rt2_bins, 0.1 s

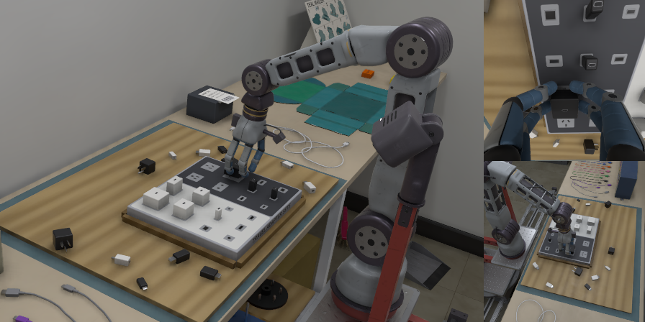R 702 -32 78, 9 -1 -100, 1 100 -1, 18, tips 18 -18 144, 18 16 144, -18 28 146, -18 -27 146. Base. Camera 109 1214 789, 39 -81 -45, -87 -48 11

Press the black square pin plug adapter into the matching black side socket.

0 128 128 126 128 128 128 190 128 128 128 128 128 128 128 128 128 128 128 128 128 128 128
